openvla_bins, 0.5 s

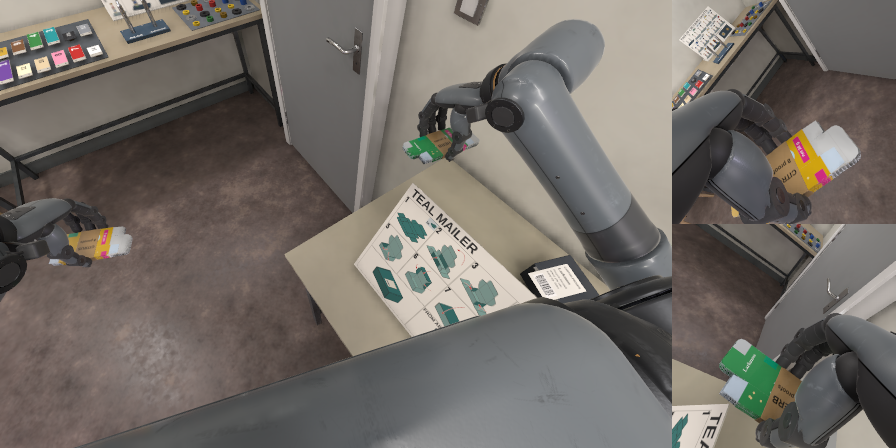R 195 -157 550, 0 53 85, -43 -77 48, 54, tips 17 11 124, 27 80 124, 6 81 124, -16 81 121. L -437 33 514, 0 51 86, 15 85 -51, 54, tips 17 -12 124, 27 -83 125, 6 -82 124, -16 -82 121. Base. Head -17 59. Camera 1581, 0 -52 -85

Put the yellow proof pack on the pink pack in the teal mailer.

128 128 128 128 128 128 104 128 128 128 128 128 128 128 128 128 128 128 128 128 128 128 128 128 128 103 128 128 128 128 128 128 128 128 128 128 128 128 106 128 130 128 128
